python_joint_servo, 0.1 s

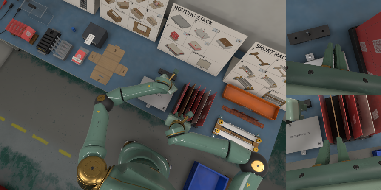R joints 103 8 -103 113 90 -103 -41, 457 26 171, 54 2 -84, 4 -100 0, 17. L joints 67 30 -67 85 71 -78 -132, 624 133 75, 46 -20 -87, -42 -91 -1, 5. Torso joints 312. Base. Camera 290 151 1101, 18 9 -98, 49 -87 0
right.servo_j([1.804, 0.138, -1.803, 1.964, 1.568, -1.790, -0.717])
right.gripper.move(0.017)
left.servo_j([1.161, 0.523, -1.164, 1.484, 1.245, -1.361, -2.307])
left.gripper.move(0.005)
torso.move(0.312)
base.move(0.000, 0.000, 0.000)

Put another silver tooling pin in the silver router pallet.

right.servo_j([1.804, 0.138, -1.803, 1.964, 1.569, -1.791, -0.716])
left.servo_j([1.115, 0.597, -1.192, 1.722, 1.217, -1.449, -2.118])
left.gripper.move(0.000)
